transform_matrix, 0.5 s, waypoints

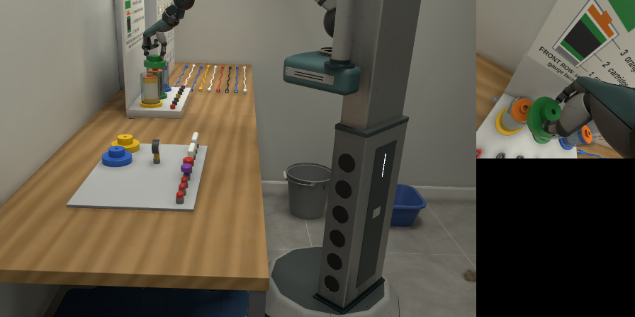R 645 317 206, 0 0 -100, 89 45 0, 23, tips 15 20 124, 15 72 125, 7 45 63. Base. Camera -828 1379 518, 65 -67 -37, -71 -70 3
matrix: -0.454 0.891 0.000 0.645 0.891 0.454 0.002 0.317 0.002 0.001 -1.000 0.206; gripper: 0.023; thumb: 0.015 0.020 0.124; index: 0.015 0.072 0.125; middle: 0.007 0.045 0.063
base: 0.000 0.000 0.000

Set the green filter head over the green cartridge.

matrix: -0.368 0.930 0.002 0.708 0.930 0.368 0.002 0.270 0.001 0.003 -1.000 0.200; gripper: 0.008; thumb: 0.015 0.035 0.121; index: 0.016 0.058 0.122
